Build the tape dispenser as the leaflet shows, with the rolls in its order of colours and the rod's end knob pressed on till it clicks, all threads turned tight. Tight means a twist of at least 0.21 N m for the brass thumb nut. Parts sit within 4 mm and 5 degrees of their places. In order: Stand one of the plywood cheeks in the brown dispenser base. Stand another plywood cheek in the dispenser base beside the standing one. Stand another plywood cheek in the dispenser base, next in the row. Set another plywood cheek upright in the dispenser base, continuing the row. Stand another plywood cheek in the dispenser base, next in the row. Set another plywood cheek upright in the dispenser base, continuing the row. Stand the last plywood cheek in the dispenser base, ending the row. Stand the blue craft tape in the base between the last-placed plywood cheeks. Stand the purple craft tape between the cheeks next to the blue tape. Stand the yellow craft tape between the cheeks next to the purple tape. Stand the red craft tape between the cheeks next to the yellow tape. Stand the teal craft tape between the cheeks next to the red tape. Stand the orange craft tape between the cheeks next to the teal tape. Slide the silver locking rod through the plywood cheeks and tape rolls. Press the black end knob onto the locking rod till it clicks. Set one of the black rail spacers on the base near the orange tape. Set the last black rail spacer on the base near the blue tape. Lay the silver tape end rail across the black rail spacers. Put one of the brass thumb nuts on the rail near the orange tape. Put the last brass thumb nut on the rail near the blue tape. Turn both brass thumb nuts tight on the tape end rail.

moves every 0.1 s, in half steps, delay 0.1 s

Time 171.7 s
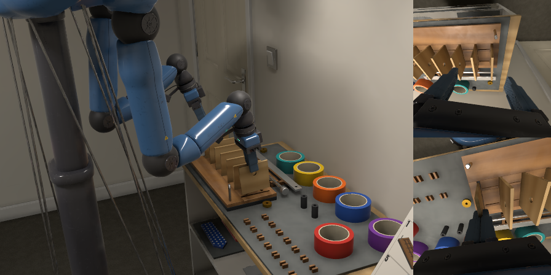C522 R525673611516599506466500594005e460633554 L486655684534594504489500599094e405632642

hold
hold
R500500500
R498504499499500497500
R498508499
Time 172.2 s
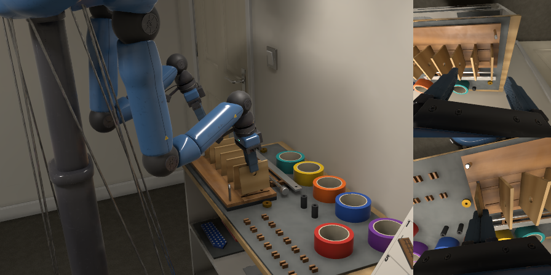C522 R525673611516599506466500594005e460633554 L487655684534594504489500599094e405632642

R498512499
R498510499
R498506499501498498500
R496504499
R496502499499500502500
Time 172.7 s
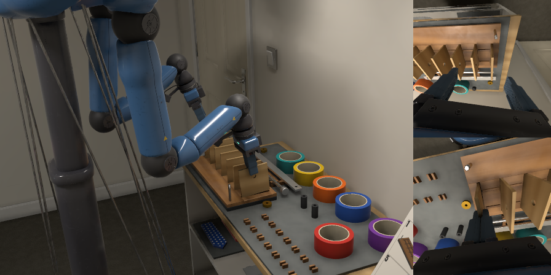C522 R525676611517598506465501594005e459633553 L487655684534594504489500599094e405632642

R498502499499500504500
R502504501497500508500
R504506501496500511500
R504506501497500509500
R502508501
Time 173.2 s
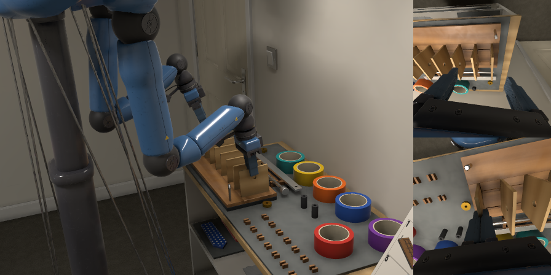C522 R525677612512599504465501594005e462633555 L487655684534594504489500599094e405632642

R500508500
R500506500
R500504500500500500515
hold
R500502500
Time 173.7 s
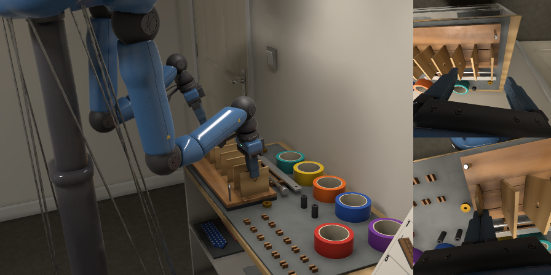C522 R526678612511599503465501594005e462633556 L486654683534594504489500599094e405632642

hold
hold
hold
hold
hold
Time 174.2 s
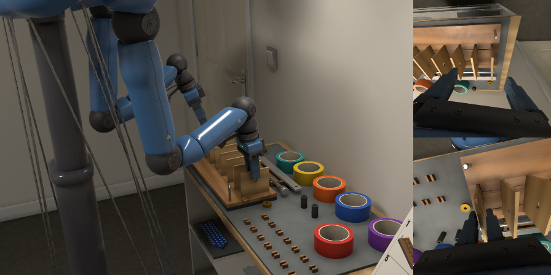C522 R526679612511599503465501594020e462633556 L487655684534594504489500599094e405632642

R500474500
R505446498
R528434487
R554438473501500498500
R576452461
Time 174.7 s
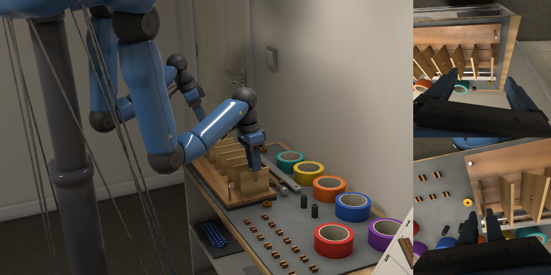C522 R530668610511599504465500594020e466632558 L486655684534594504489500599094e405632642

R588470455501500498512
R594484453
R594492451499500496500
R594496451
R594498453501500496500
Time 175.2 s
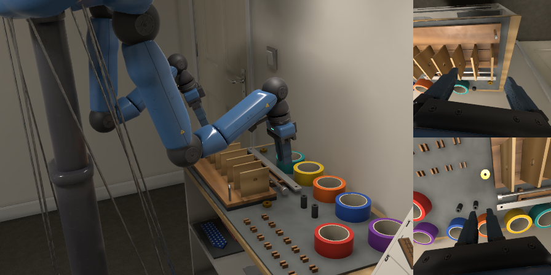C522 R554662597513599504465500594031e480629561 L487655684534594504489500599094e405632642

R594498451501502496500
R594500451502502494500
R594506451
R594516453499500496500
R588532457499500496500
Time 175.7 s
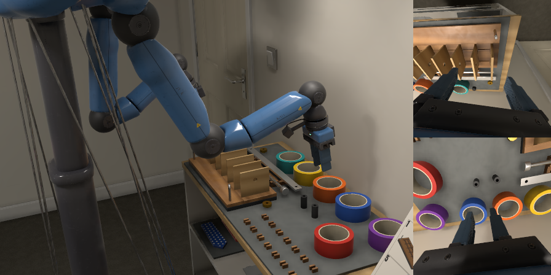C522 R580663584516599506466500594032e497622560 L487655684534594504489500599094e405632642

R578550460501500496500
R568566465501500496500
R557576472
R541568481
R526552488
